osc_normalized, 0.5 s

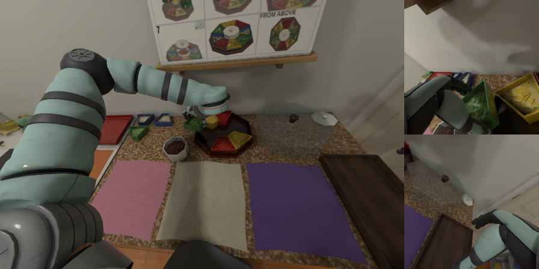R 480 -270 976, 0 0 -100, 100 0 0, 81, tips 13 -10 103, 18 89 104, 3 89 105. L 549 272 888, 15 8 -98, -17 -98 -11, 64, tips 12 -2 105, 18 -78 106, 3 -78 105. Base. Head 26 36. Camera 198 38 1267, 57 35 -74, 42 -90 -11

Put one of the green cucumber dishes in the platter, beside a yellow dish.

[0.000, -0.001, 0.000, 0.000, 0.000, 0.000, -1.00, 0.000, 0.000, 0.000, 0.000, 0.000, 0.000, 0.000, 0.000, 0.000, 0.015, -0.202, -0.007, -0.005, 0.001, 0.519, -0.22, 0.000, 0.000, 0.000, 0.000, 0.000, 0.000, 0.000, 0.000, 0.000, 0.000, 0.000, 0.000, 0.000, 0.000]
